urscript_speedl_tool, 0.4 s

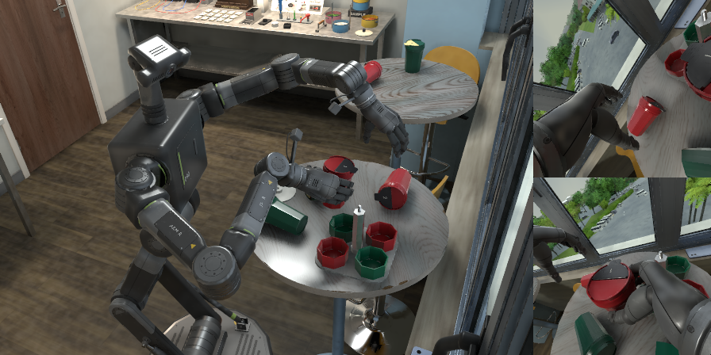R 145 817 1101, 44 56 70, 81 10 -58, 64, tips 15 5 125, 21 85 125, 4 84 125, -12 83 122, -27 80 109. L 285 775 1200, 14 97 18, -73 -2 68, 92, tips 15 7 124, 21 -101 125, 4 -100 125, -13 -100 122, -28 -100 105. Base. Camera 2014, -3 59 81, 100 6 0

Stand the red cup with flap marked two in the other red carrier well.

speedl(in_tool([-0.084, 0.062, -0.183, -0.62, 0.03, 0.31]), a=5) # right
rq_move(124) # right
set_thumb([0.000, 0.000, 0.000]) # right
set_index([0.000, 0.000, 0.000]) # right
set_middle([0.000, 0.000, 0.000]) # right
set_ring([0.000, 0.000, 0.000]) # right
set_little([0.000, 0.000, 0.000]) # right
speedl(in_tool([0.033, -0.096, 0.166, -0.03, -0.20, -0.57]), a=5) # left
rq_move(10) # left
set_thumb([0.000, 0.000, 0.000]) # left
set_index([0.000, 0.000, 0.000]) # left
set_middle([0.000, 0.000, 0.000]) # left
set_ring([0.000, 0.000, 0.000]) # left
set_little([0.000, 0.000, 0.000]) # left
set_base([0.000, 0.000, 0.000])
